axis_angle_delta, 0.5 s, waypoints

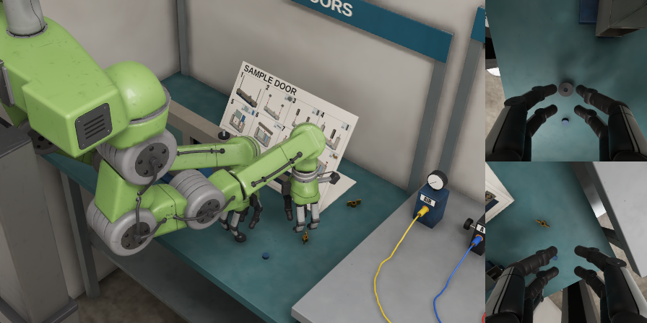R 503 -271 916, 0 0 -100, -52 -86 0, 25, tips 18 -20 147, 18 21 147, -18 21 146, -18 -20 146. L 464 -109 816, 0 0 -100, 100 -1 0, 28, tips 18 22 147, 18 -22 146, -18 -22 146, -18 21 147. Base. Camera -498 -970 2121, 57 51 -64, 67 -74 1

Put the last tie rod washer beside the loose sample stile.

right position: 0.0 0.0 0.0; gripper: 2.5; thumb: 0.0 0.0 0.0; index: 0.0 0.0 0.0; middle: 0.0 0.0 0.0
left position: -0.1 0.0 -3.8; rotation: -0.01 0.10 0.99 0.5; gripper: 1.1; thumb: 0.0 -1.0 0.0; index: 0.0 0.8 0.0; middle: 0.0 0.8 0.0; ring: 0.0 -0.9 0.0
base: 0.0 0.0 0.0
